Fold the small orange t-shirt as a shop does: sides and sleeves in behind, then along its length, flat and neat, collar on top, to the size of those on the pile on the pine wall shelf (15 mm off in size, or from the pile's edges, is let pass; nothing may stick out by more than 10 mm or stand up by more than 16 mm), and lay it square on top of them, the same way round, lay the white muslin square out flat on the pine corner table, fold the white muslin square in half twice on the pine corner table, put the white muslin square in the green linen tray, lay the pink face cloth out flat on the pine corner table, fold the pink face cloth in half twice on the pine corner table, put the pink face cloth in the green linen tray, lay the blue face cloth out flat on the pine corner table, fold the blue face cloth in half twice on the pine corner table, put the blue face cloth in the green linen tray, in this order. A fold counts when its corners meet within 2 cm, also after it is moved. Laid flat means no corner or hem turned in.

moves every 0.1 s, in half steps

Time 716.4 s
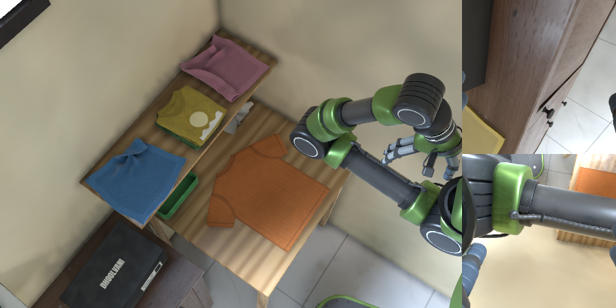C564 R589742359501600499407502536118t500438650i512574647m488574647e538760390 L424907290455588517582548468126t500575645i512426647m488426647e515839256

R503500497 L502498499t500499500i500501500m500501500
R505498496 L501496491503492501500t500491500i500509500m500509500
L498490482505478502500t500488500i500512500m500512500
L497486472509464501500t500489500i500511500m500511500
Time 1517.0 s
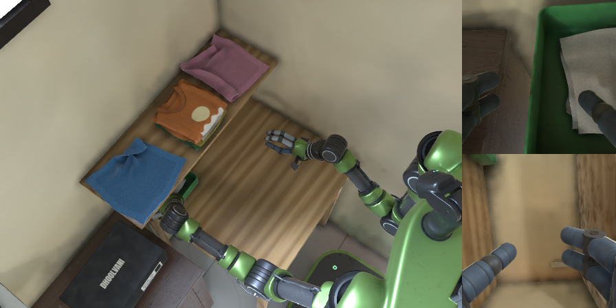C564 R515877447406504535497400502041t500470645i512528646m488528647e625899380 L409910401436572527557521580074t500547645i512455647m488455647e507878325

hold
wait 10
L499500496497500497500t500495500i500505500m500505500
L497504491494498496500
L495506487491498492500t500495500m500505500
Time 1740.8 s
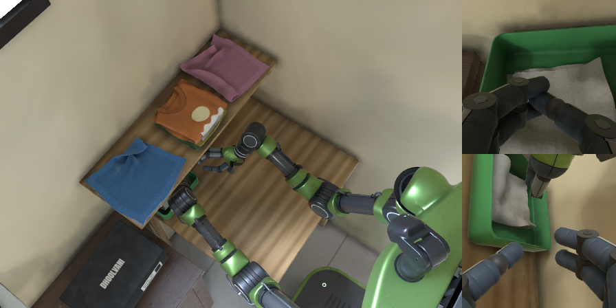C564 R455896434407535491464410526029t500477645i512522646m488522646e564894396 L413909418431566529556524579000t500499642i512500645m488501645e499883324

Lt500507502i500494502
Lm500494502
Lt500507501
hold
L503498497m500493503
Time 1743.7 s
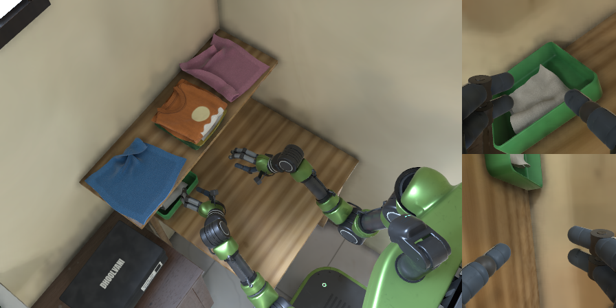C564 R485898438409527532478404517052t500465645i512534646m488534647e591909376 L446894406437531571572557539046t500532645i512469646m488469646e520905300

R543506502510516503500 L552500486486530534500
R545506502508516504500 L556504490487528536500
R545506502508518504500 L556506491488526538500
R543508502508518504500 L556508491488526538500
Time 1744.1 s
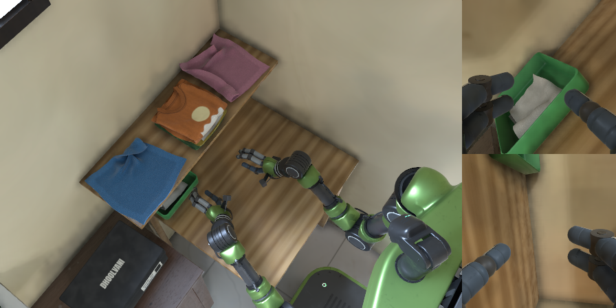C564 R492899439412523541481403515052t500465645i512534646m488534647e597911371 L455895404444525579565573524046t500532645i512469646m488469646e524907297

R543508502508516504500 L556508490488526538500
R543508502508516504500 L556510490488526538500
R544506504508516504500 L556508491488526538500
R544506504508518504500 L556510491488526538500
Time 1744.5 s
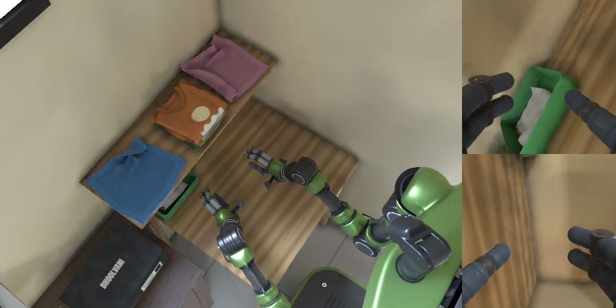C564 R499901440416520550484402512052t500465645i512534646m488534647e603912366 L463896403451519585550586510046t500532645i512469646m488469646e529909292

R543506502507516502500 L556508491488526540500
R530502500507512502500 L556508491488526540500
R519502500 L556508490488526540500
L556508490488526538500
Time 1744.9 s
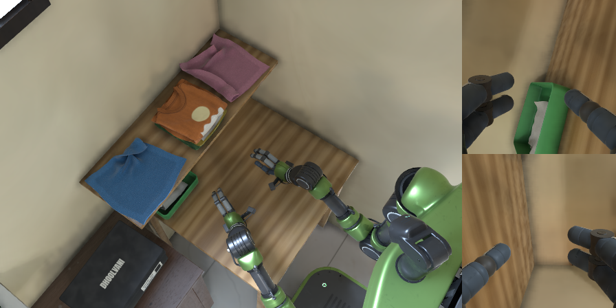C564 R504901441419517556486401510052t500465645i512534646m488534647e608912363 L472897402459515590531595498046t500532645i512469646m488469646e533910288

R504500499 L552508491489524535500
L540506493492518526500
hold
hold
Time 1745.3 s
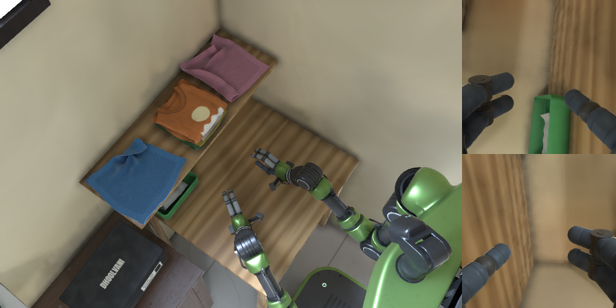C564 R504902441420517557486401510052t500465645i512534646m488534647e608912362 L479899401467514593516598491046t500532645i512469646m488469646e536911285

L504498499499502503500
hold
hold
hold
R501492497 L501494497
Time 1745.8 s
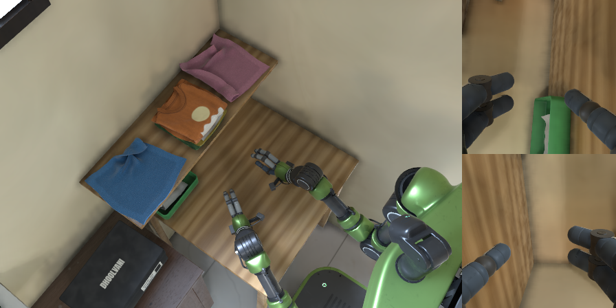C564 R504902441420517557486401510052t500465645i512534646m488534647e608912362 L479899401468514593514598490046t500532645i512469646m488469646e536911285

R501484497e498486501 L501484497e500486500
R501472497e498472501 L499472498e500472500
R502460499e500458500 L500460500e500458500
R502450499e498450501 L502448499e500450500
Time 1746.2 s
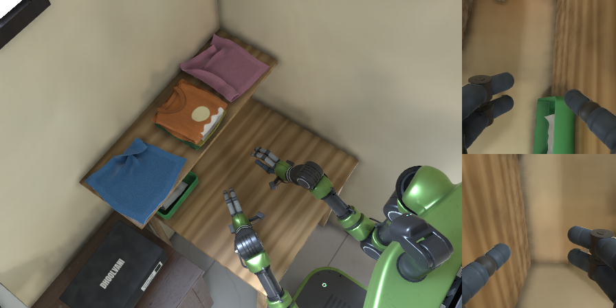C564 R504898441419517557486401510052t500465645i512534646m488534647e608909362 L479895401468514593514598490046t500532645i512469646m488469646e536908285

R502438499e495446504 L502438499e499444503
R499432498e493444504 L501432497e498442505
R499434498e495442504 L501434497e499442503
R501436497e497442503 L501436497e499442503
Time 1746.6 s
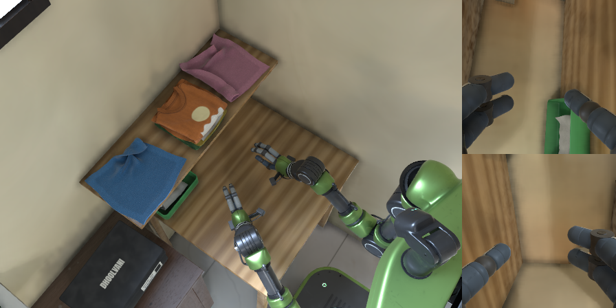C564 R504888441420517557486401510052t500465645i512534646m488534647e607900363 L479885401468514593514598490046t500532645i512469646m488469646e536899285

R501440497e498442501 L501442497e500442500
R501440497e498442501 L501442497e500442500
R501440497e498442501 L502440499e500442500
R502442499e500442500 L502442499e500442500
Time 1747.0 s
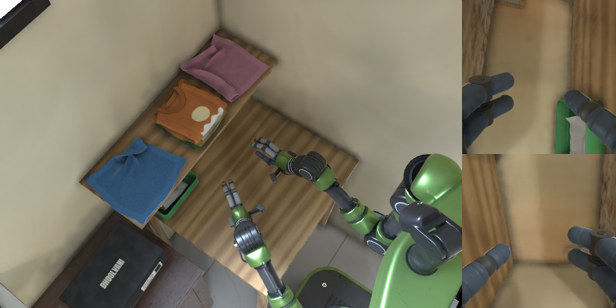C564 R504879441420517557486401510052t500465645i512534646m488534647e607891363 L479876401468514593514598490046t500532645i512469646m488469646e536890285

R502440499e498442501 L500440500e498442501
R502444499e500442500 L499442498e500442500
R501442497e498442501 L501440497e500442500
R501444497e500442500 L501442497e500442500
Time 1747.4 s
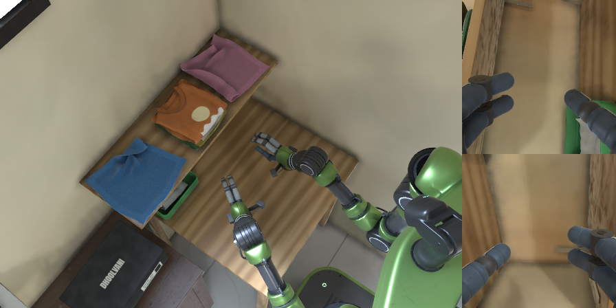C564 R504870441419517557486401510052t500465645i512534646m488534647e607882363 L479867401468514593514598490046t500532645i512469646m488469646e536881286

R501440497e498442501 L501442497e500442500
R501440497e498442501 L501442497e500442500
R501440497e498442501 L501442497e500442500
R501440497e498442501 L501442497e500442500
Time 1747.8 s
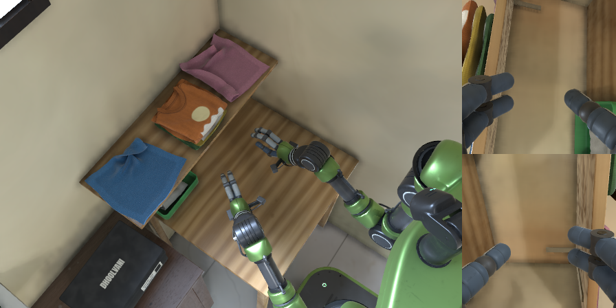C564 R504861441420517557486401510052t500465645i512534646m488534647e607873363 L479858401468514593514598490046t500532645i512469646m488469646e536872285

R501440497e498442501 L502440499e500442500
R502440499e498442501 L502440499e500442500
R502442499e498442501 L502442499e500442500
R502442499e498442501 L501442497e500442500
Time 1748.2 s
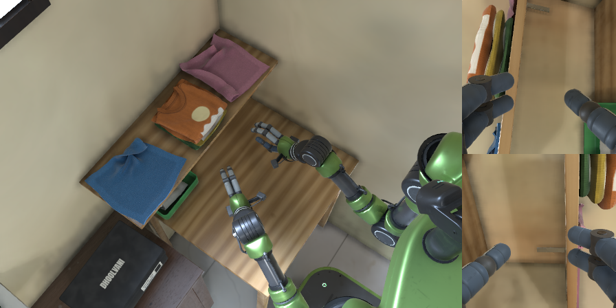C564 R504852441420517557486401510052t500465645i512534646m488534647e607864363 L479849401467514593514598490046t500532645i512469646m488469646e536863285

R501442497e498442501 L501442497e500442500
R501446497e500442500 L501446497e501442497
R501454497e503444497 L501454497e502444495
R501468497e503456497 L501466497e503456497
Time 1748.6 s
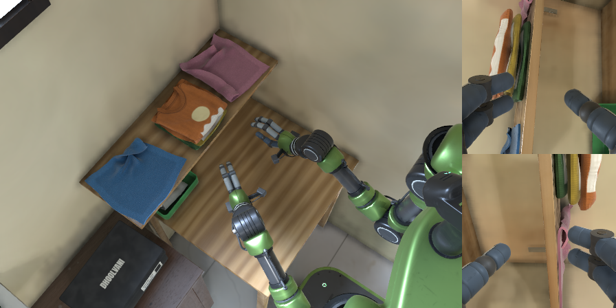C564 R504844441420517557486401510052t500465645i512534646m488534647e608855363 L479842401467514593514598490046t500532645i512469646m488469646e536854285

R501480497
hold
hold
hold
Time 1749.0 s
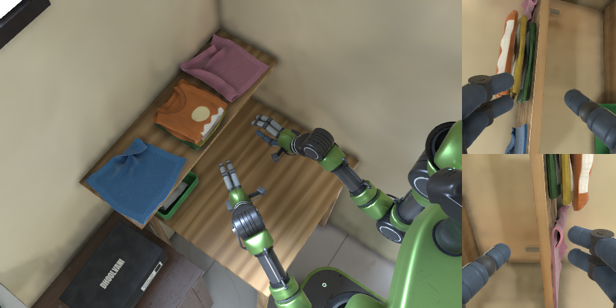C564 R504842441420517557486401510052t500465645i512534646m488534647e608852362 L479839401468515593514598490046t500532645i512469646m488469646e536851285

hold
B500492500
B500478500
B500463500
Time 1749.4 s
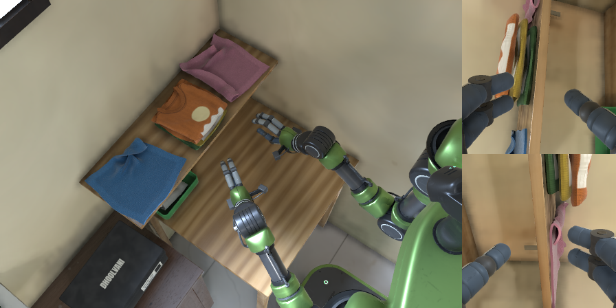C564 R506841444420517557486401509052t500465645i512534646m488534647e610852365 L481839404468514594515598490046t500532645i512469646m488469646e538851288

B500455500
B499454500
B499461500
R497496492500500500500 B500475500
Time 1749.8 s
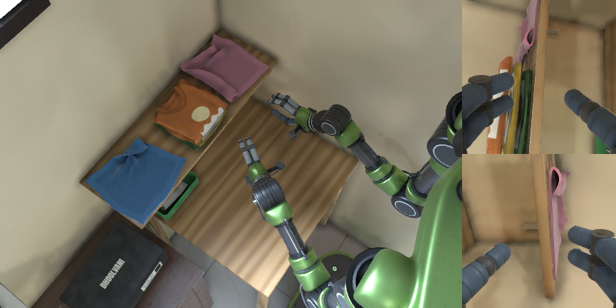C564 R520842462419517557487401510052t500465645i512534646m488534647e622852380 L495839423467515593514598489046t500532645i512469646m488469646e549851303

hold
L487498481
hold
hold
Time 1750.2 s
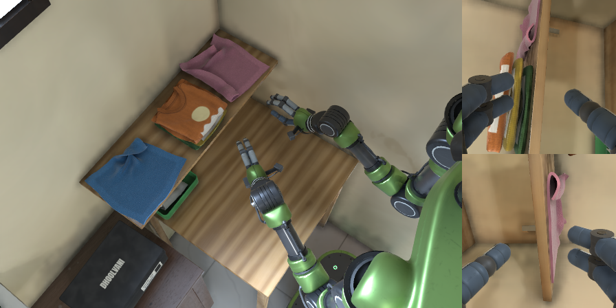C564 R517841459420517557486401509052t500465645i512534646m488534647e622852382 L492839419467514593515598490046t500532645i512469646m488469646e551851304

hold
hold
hold
R501498497
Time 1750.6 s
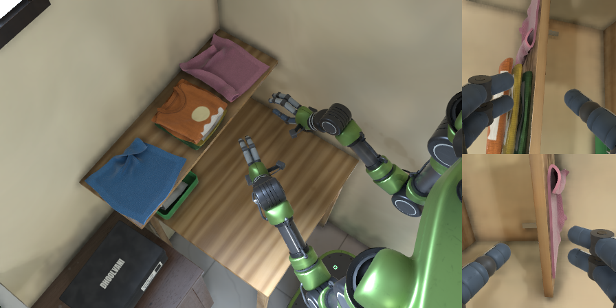C564 R519842461420517557487401510052t500465645i512534646m488534647e622852382 L494839422468515593514598490046t500532645i512469646m488469646e551851305

hold
hold
hold
hold
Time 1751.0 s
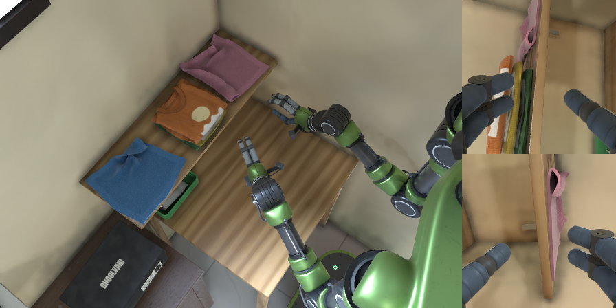C564 R519841460420517557486401510052t500465645i512534646m488534647e622852382 L494839421467514593514598490046t500532645i512469646m488469646e551851305

hold
R486500513
R469500527499500498500
R454500539
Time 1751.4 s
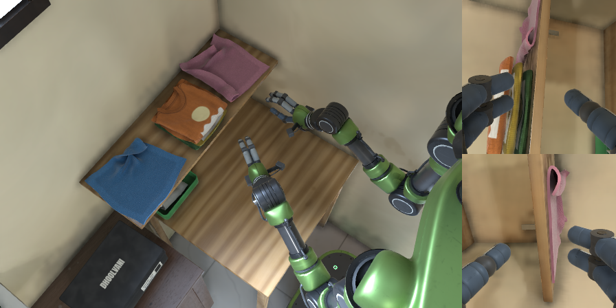C564 R517842462420517557486401510052t500465645i512534646m488534647e621852384 L494838421467514593514598490046t500532645i512469646m488469646e551851305

R449502543499500496500
R450502545497500497500
R450502545497500497500
R452500544
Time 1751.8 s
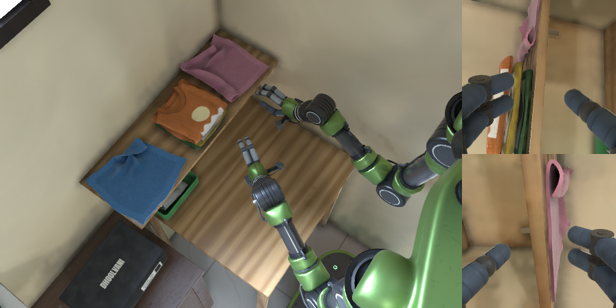C564 R508842470420519557484402512052t500465645i512534646m488534647e612851391 L494839421467514593514598490046t500532645i512469646m488469646e551851305

R453502541499500498500
R454502539499500498500
R457502536
R460502532
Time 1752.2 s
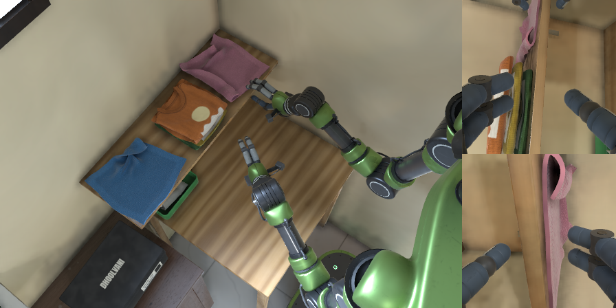C564 R501843476420520557484402512052t500465645i512534646m488534647e605849397 L494839421467514593514598490046t500532645i512469646m488469646e551851305

R463504529
R468506524
R471506520
R478508516
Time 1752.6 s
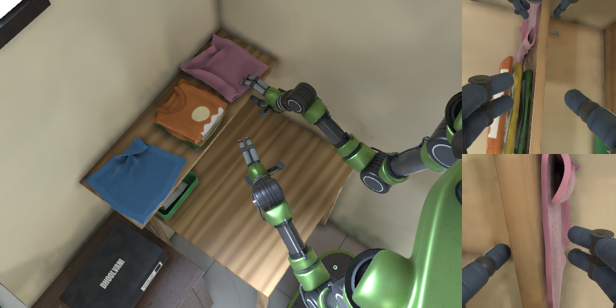C564 R495844481420520557484402512052t500465645i512534646m488534647e600847401 L494839421467514593514598490046t500532645i512469646m488469646e551851305

R483510512
R491514505
R494516502
R498518501
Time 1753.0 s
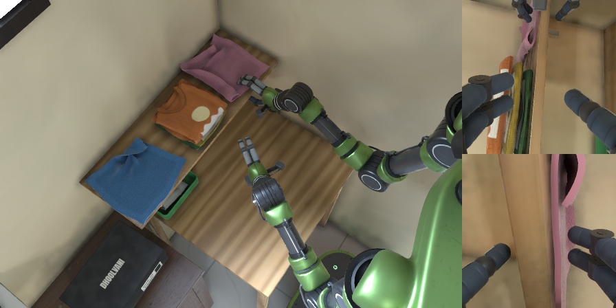C564 R493846482420520557483402512052t500465645i512534646m488534647e598847402 L494839421467514593514598490046t500532645i512469646m488469646e551851305

R500516500
hold
R501506497
hold
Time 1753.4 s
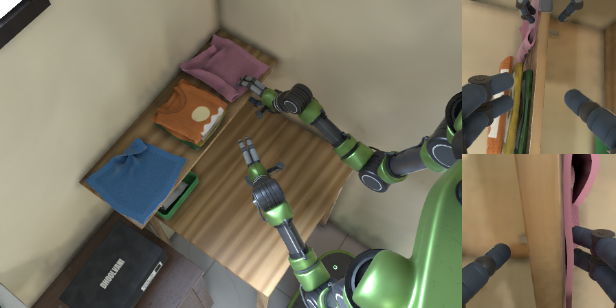C564 R493848483420520557484402512053t500465645i512535646m488535647e599847402 L494839421467514593514598490046t500532645i512469646m488469646e551851305

hold
Ri500498500m500498500
hold
Rm500497500
R505500496i500497500
R510500492499498498500m500496500
R514500491499496498500i500496500
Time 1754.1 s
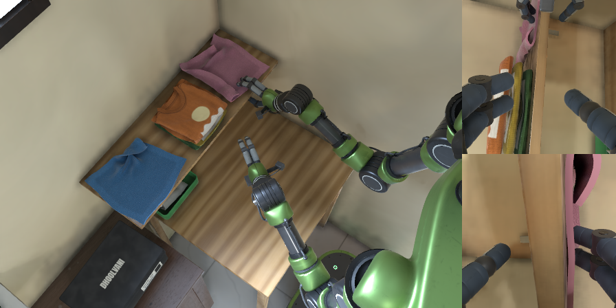C564 R493848482420520556484402512054t500465645i512536647m488536647e599847401 L494839421467514593514598490046t500532645i512469646m488469646e551851305

R515500489500494500500
R517500488m500495499
R517500488500496500500i500495500
R517500488500496500500m500494499
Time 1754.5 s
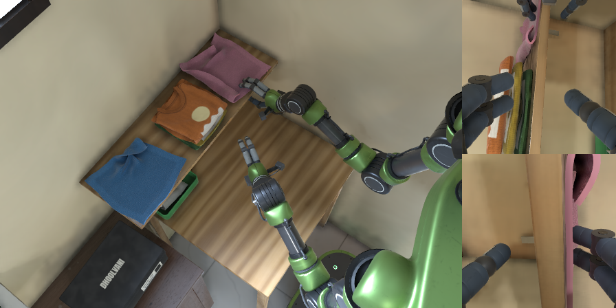C564 R496848481419520554483402511053t500465645i512535647m488535647e601847400 L494839421467514593514598490046t500532645i512469646m488469646e551851305

R517500488500494500500i500495500
R517502488500494500500
R518502490
R518502490500496500500i500495499
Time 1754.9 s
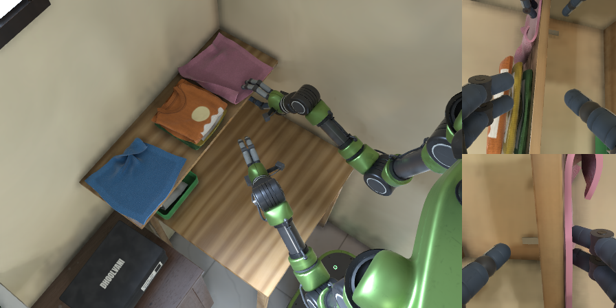C564 R498848479417520552483402511053t500465645i512535647m488535647e603848399 L494839421468514593514598490046t500532645i512469646m488469646e551851305

R518502490500496500500m500494499
R517502488500494500500i500494499
R517502488499494498500
R517502488499494498500
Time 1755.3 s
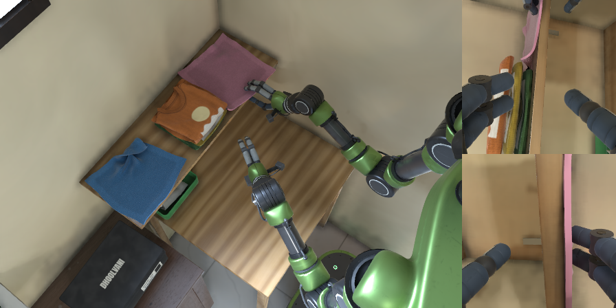C564 R500848478416520550483402510053t500465645i512535647m488535647e605849398 L494839421468514593514598490046t500532645i512469646m488469646e551851305

R517502488
hold
R510502492500498500500
Rm500494499
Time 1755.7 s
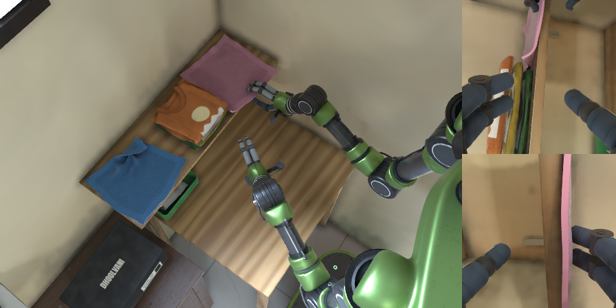C564 R502848477415520548482402510053t500465645i512535647m488535647e606849397 L494839421467514593514598490046t500532645i512469646m488469646e551851305

Ri500494498
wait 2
Rm500494500
hold
R504498499 L502500499
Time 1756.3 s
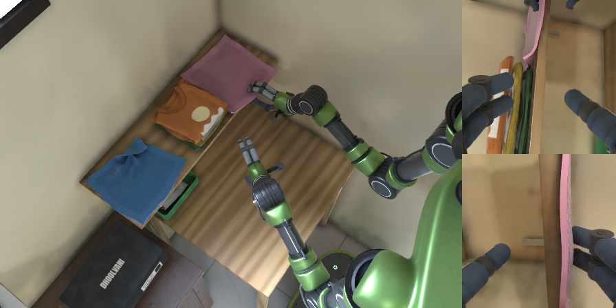C564 R502848477415520548482402510052t500465645i512534646m488534647e606849397 L494839421467514593514598490046t500532645i512469646m488469646e551851305

R506490500 L503500503
R510484503i500495500m500494499 L504500507500498500500
R515478506500502500500 L507498508
R522478507500506500500 L508498510
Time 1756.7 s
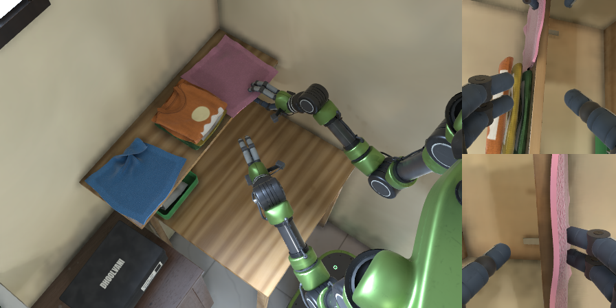C564 R503846477415521548482402510048t500465645i512530646m488530646e606849397 L494839422467515593514598490046t500532645i512469646m488469646e551851305

R527480510500510500500i500501501m500499500 L508498512501498502500
R534484512502512499500i500504500m500504500 L508500518501496502500
R539488514502516499500i500504500m500505500 L506500525498496501500
R541490516502516499500 L506502536498494501500
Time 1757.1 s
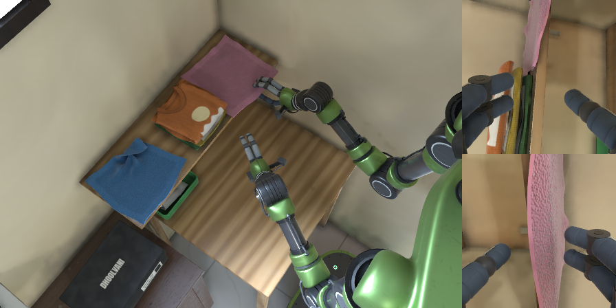C564 R508844479418521553482402511050t500465645i512532646m488531646e608849397 L495839425465514593514599490046t500532645i512469646m488469646e550850307

R544492517502518499500i500502500 L506502542
R542492517502518499500 L508500548500494500500
R541494516502518499500 L508502548499494498500
R537494515502516499500 L509500550498494501500
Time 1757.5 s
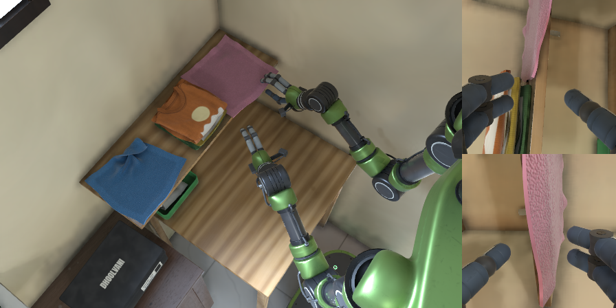C564 R514843483423521561483402512052t500465645i512534646m488533646e610850395 L496839432462515591515598490046t500532645i512469646m488469646e549849312

R532494512502514499500 L509500550498494501500
R527496512502512499500 L507500551498494501500
R523496511502510499500 L507502551497494499500
R523496511502508499500 L504500549499494498500
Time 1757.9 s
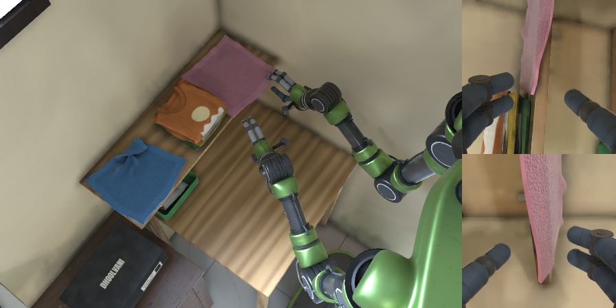C564 R519843485428520566483402512052t500465645i512534646m488533646e611850394 L497840441459516590515598489046t500532645i512469646m488469646e547847319

R521496512502506499500 L503502547499494498500
R520498510502506499500 L498502545498494501500
R520498510502506499500 L490504544498494501500
R515498507500506500500 L484506541498494501500
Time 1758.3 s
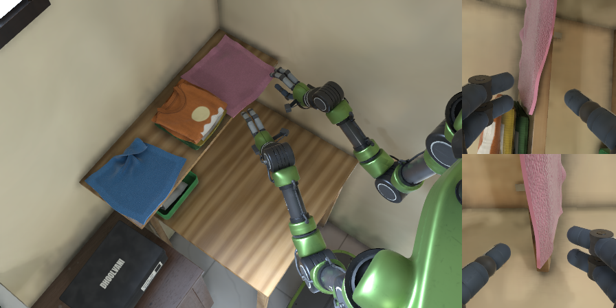C564 R522842487430520569483402512052t500465645i512534646m488533646e612850394 L496840448457517588515598489046t500532645i512469646m488469646e546845325

L477506537
L472508537497496499500
L470508536499496498500
L471508533499494498500
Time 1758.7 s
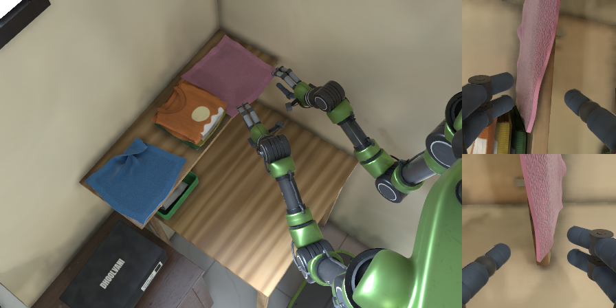C564 R523842488431520570484402512052t500465645i512534646m488533646e612850394 L492842455454518587516598488046t500532645i512469646m488469646e544842331

L472510531
L477510527
L483512518498498501500
L489514512
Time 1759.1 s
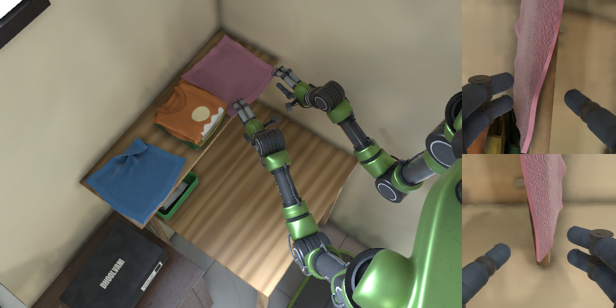C564 R523842488431520570484402512052t500465645i512534646m488533646e612850394 L488844460453518586517598488046t500532645i512469646m488469646e542840336

L493516504
L496516501
L497516499
L497514499
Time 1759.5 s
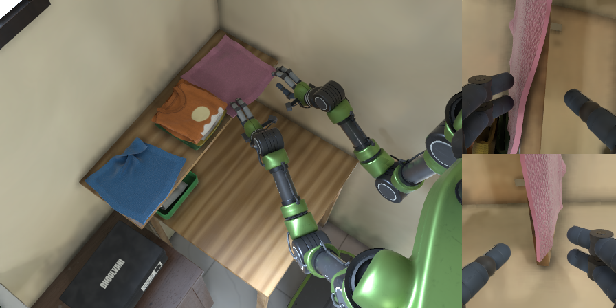C564 R523842488431520570484402512052t500465645i512534646m488533646e612850394 L487846461452519586516598488046t500532645i512469646m488469646e541839337

hold
L502504495
R501498497 L506502492i500501500m500502500
L509502490m500503500
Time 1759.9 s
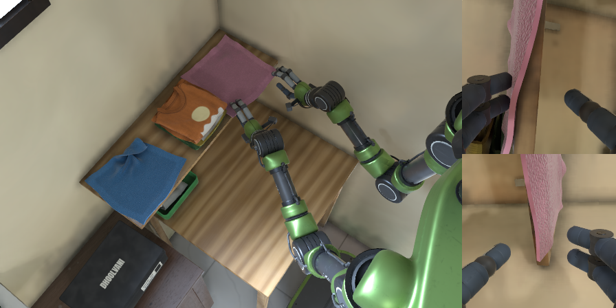C564 R523842488431520570484402512052t500465645i512534646m488533646e612850394 L487847461452519586516598488048t500532645i512468646m488467647e541839336

L513502489m500504500
L516500486i500502500m500505500
L516500486i500503500
L516500486m500507499
